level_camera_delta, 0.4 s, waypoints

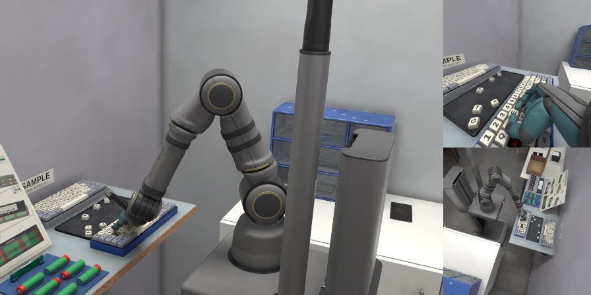R -250 599 1149, -65 73 22, 33 1 94, 5, tips 15 26 91, 15 50 92, 5 36 58. Base. Camera 635, 1 31 95, 100 -4 0

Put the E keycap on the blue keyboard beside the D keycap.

R500503500500500500501t500499500i500501500m500500501 B500500500
